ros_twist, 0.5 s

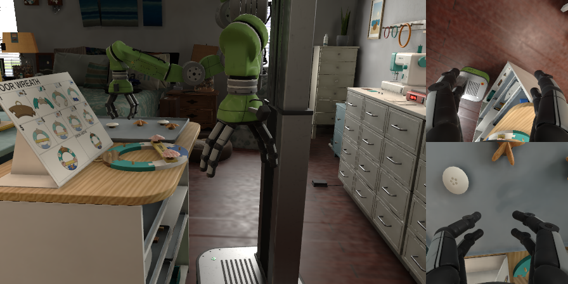R 530 -149 78, -1 1 -100, -97 26 2, 54, tips 18 -35 147, 18 35 146, -18 34 147, -18 -34 147. L 171 619 120, 0 0 -100, 95 33 0, 126, tips 18 74 147, 18 -74 147, -18 -74 147, -18 74 147. Base. Camera 297 1309 359, -10 -96 -26, -100 10 1

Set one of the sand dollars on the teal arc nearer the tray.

right_twist: {linear: {x: 0.109, y: -0.165, z: -0.026}, angular: {x: 0.00, y: 0.00, z: 0.00}}
right_gripper: {position: 0.054}
right_thumb: {thumb_x: 0.000, thumb_y: 0.000, thumb_z: 0.000}
right_index: {index_x: 0.000, index_y: 0.000, index_z: 0.000}
right_middle: {middle_x: 0.000, middle_y: 0.000, middle_z: 0.000}
right_ring: {ring_x: 0.000, ring_y: 0.000, ring_z: 0.000}
left_twist: {linear: {x: 0.000, y: 0.000, z: 0.000}, angular: {x: 0.00, y: 0.00, z: 0.00}}
left_gripper: {position: 0.126}
left_thumb: {thumb_x: 0.000, thumb_y: 0.000, thumb_z: 0.000}
left_index: {index_x: 0.000, index_y: 0.000, index_z: 0.000}
left_middle: {middle_x: 0.000, middle_y: 0.000, middle_z: 0.000}
left_ring: {ring_x: 0.000, ring_y: 0.000, ring_z: 0.000}
cmd_vel: {linear: {x: 0.000, y: 0.000}, angular: {z: 0.000}}
